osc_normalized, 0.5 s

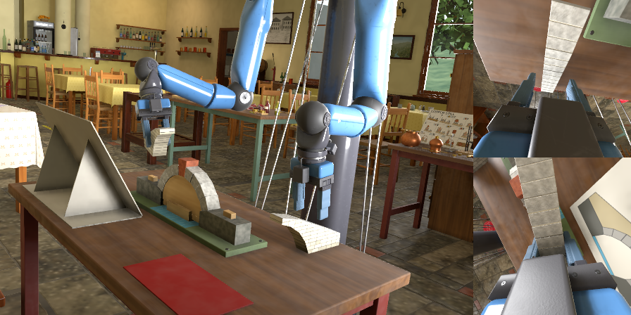R 436 -195 992, 5 45 -89, 95 -29 -10, 44. L 284 266 904, -14 0 -99, -1 -100 0, 64. Base. Camera 1118 947 1227, -64 -74 -20, -77 64 8

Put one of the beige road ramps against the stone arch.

[-0.063, 0.037, -0.335, 0.067, -0.136, 0.396, 0.40, 0.000, 0.000, 0.000, 0.000, 0.000, 0.000, -0.37, 0.000, 0.000, 0.000]
